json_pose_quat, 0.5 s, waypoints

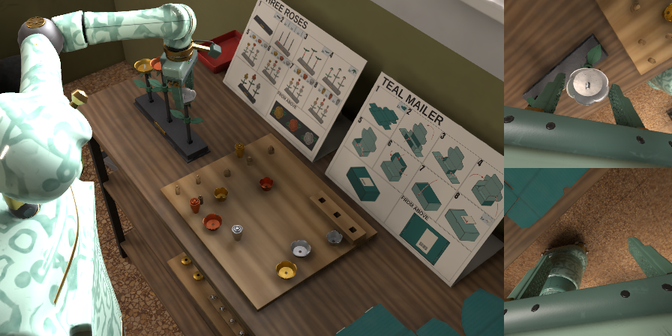R 521 -355 226, 0 0 -100, 0 -100 0, 110. L 331 577 189, 1 0 -100, -43 -90 0, 63. Base. Camera 312 -566 1127, 11 67 -73, 99 -17 -1
{"right": {"position": [0.521, -0.355, 0.226], "rotation": [0.000, 1.000, 0.000, -0.001], "gripper": 0.110}, "left": {"position": [0.331, 0.577, 0.189], "rotation": [0.001, -0.976, 0.219, -0.003], "gripper": 0.063}, "base": [0.000, 0.000, 0.000]}

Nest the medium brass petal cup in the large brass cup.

{"left": {"position": [0.346, 0.540, 0.218], "rotation": [0.002, -0.983, 0.185, -0.004]}}
